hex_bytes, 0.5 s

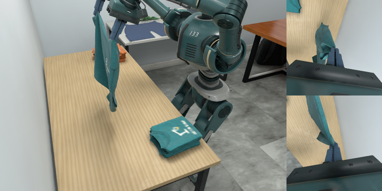R -220 290 1093, -39 91 -15, -85 -42 -32, 3. L -105 292 794, -44 90 0, -83 -41 -39, 2. Base. Camera 1619, 0 57 82, 100 0 0

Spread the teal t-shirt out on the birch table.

800800800800800800FD2800800800800800800FFF6DB56C800
